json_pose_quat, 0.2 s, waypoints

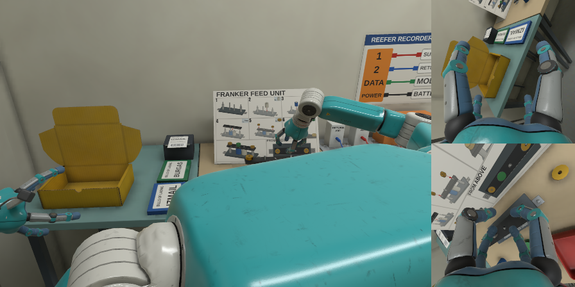R 589 -289 114, 53 0 -85, -79 36 -49, 36, tips 0 -25 123, 25 0 123, 0 25 123, -25 0 123. L 373 426 182, 69 -62 -37, -71 -68 -19, 126, tips 0 73 123, 73 0 123, 0 -73 123, -73 0 123. Base. Camera -232 238 532, 88 -27 -40, -31 -95 -3
{"right": {"position": [0.589, -0.289, 0.114], "rotation": [0.225, -0.545, 0.793, -0.156], "gripper": 0.036, "thumb": [0.000, -0.025, 0.123], "index": [0.025, 0.000, 0.123], "middle": [0.000, 0.025, 0.123], "ring": [-0.025, 0.000, 0.123]}, "left": {"position": [0.373, 0.426, 0.182], "rotation": [0.146, 0.739, -0.373, 0.541], "gripper": 0.126, "thumb": [0.000, 0.073, 0.123], "index": [0.073, 0.000, 0.123], "middle": [0.000, -0.073, 0.123], "ring": [-0.073, 0.000, 0.123]}, "base": [0.000, 0.000, 0.000]}

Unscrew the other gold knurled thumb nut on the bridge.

{"right": {"position": [0.595, -0.261, 0.113], "rotation": [0.248, -0.360, 0.894, -0.103], "thumb": [0.000, -0.024, 0.123], "index": [0.024, 0.000, 0.123], "ring": [-0.025, 0.000, 0.122]}}
